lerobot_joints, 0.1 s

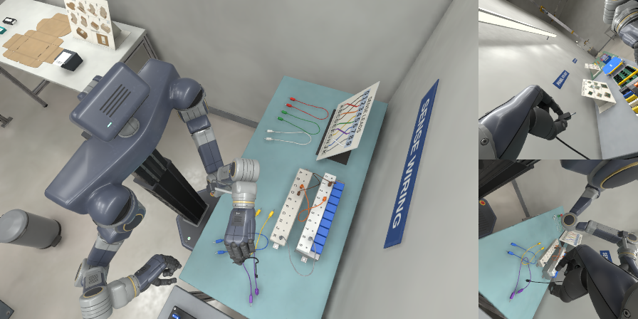R joints 106 56 -51 122 120 -106 -89, 282 -304 347, 56 10 -82, -18 98 0, 14, tips 15 26 124, 15 68 125, 6 43 74, -10 40 66, -22 39 59. L joints -43 57 16 96 -151 86 139, 470 -179 478, 39 -54 -75, -9 78 -62, 3, tips 17 -32 124, 17 -55 126, 6 -45 63, -10 -43 56, -22 -42 51. Torso joints 737. Base. Camera 574 -204 1222, -29 35 -89, 89 44 -12
{"right_j1.pos": 106.5, "right_j2.pos": 56.5, "right_j3.pos": -50.8, "right_j4.pos": 122.3, "right_j5.pos": 120.2, "right_j6.pos": -106.4, "right_j7.pos": -89.3, "right_grip.pos": 15, "right_thumb_x.pos": 15.1, "right_thumb_y.pos": 26.3, "right_thumb_z.pos": 124.3, "right_index_x.pos": 15.5, "right_index_y.pos": 67.9, "right_index_z.pos": 125.3, "right_middle_x.pos": 6.1, "right_middle_y.pos": 43.3, "right_middle_z.pos": 74.2, "right_ring_x.pos": -9.6, "right_ring_y.pos": 40.5, "right_ring_z.pos": 66.0, "right_little_x.pos": -21.6, "right_little_y.pos": 39.2, "right_little_z.pos": 59.5, "left_j1.pos": -42.8, "left_j2.pos": 57.4, "left_j3.pos": 16.4, "left_j4.pos": 96.3, "left_j5.pos": -151.2, "left_j6.pos": 86.4, "left_j7.pos": 139.3, "left_grip.pos": 3, "left_thumb_x.pos": 16.6, "left_thumb_y.pos": -32.4, "left_thumb_z.pos": 124.3, "left_index_x.pos": 16.5, "left_index_y.pos": -55.4, "left_index_z.pos": 125.5, "left_middle_x.pos": 6.3, "left_middle_y.pos": -45.1, "left_middle_z.pos": 62.7, "left_ring_x.pos": -9.8, "left_ring_y.pos": -43.2, "left_ring_z.pos": 55.7, "left_little_x.pos": -21.8, "left_little_y.pos": -41.8, "left_little_z.pos": 50.7, "t1.pos": 736.9, "forward.pos": 0.0, "left.pos": 0.0, "turn_left.pos": 0.0}

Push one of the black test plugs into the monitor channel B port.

{"right_j1.pos": 106.6, "right_j2.pos": 56.4, "right_j3.pos": -50.7, "right_j4.pos": 122.4, "right_j5.pos": 120.3, "right_j6.pos": -106.5, "right_j7.pos": -89.3, "right_grip.pos": 15, "right_thumb_x.pos": 15.3, "right_thumb_y.pos": 25.9, "right_thumb_z.pos": 124.2, "right_index_x.pos": 15.4, "right_index_y.pos": 67.6, "right_index_z.pos": 125.1, "right_middle_x.pos": 6.1, "right_middle_y.pos": 43.2, "right_middle_z.pos": 74.2, "right_ring_x.pos": -9.7, "right_ring_y.pos": 40.4, "right_ring_z.pos": 65.7, "right_little_x.pos": -21.1, "right_little_y.pos": 39.3, "right_little_z.pos": 59.1, "left_j1.pos": -43.8, "left_j2.pos": 54.4, "left_j3.pos": 13.5, "left_j4.pos": 106.3, "left_j5.pos": -152.2, "left_j6.pos": 88.1, "left_j7.pos": 138.3, "left_grip.pos": 0, "left_thumb_x.pos": 17.4, "left_thumb_y.pos": -42.8, "left_thumb_z.pos": 121.2, "left_index_x.pos": 18.1, "left_index_y.pos": -45.2, "left_index_z.pos": 121.7, "left_middle_x.pos": 6.2, "left_middle_y.pos": -44.8, "left_middle_z.pos": 63.0, "left_ring_x.pos": -9.9, "left_ring_y.pos": -43.5, "left_ring_z.pos": 55.5, "left_little_x.pos": -21.2, "left_little_y.pos": -41.3, "left_little_z.pos": 51.1, "t1.pos": 736.8, "forward.pos": -0.1, "left.pos": 0.0, "turn_left.pos": 0.0}
